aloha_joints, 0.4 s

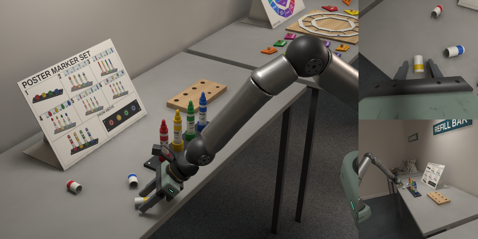R joints -23 46 -11 98 1 -8 11, 722 158 799, 70 9 -70, 12 -99 0, 52. Torso joints 430. Base. Camera 529 1259 1712, 7 -86 -51, -100 -7 -1
[-0.403, 0.798, -0.197, 1.709, 0.016, -0.135, 0.185, 0.48, 0.430, 0.000, 0.000, 0.000]

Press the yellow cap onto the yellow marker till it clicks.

[-0.403, 0.798, -0.197, 1.711, 0.016, -0.136, 0.185, 0.00, 0.430, 0.000, 0.000, 0.000]
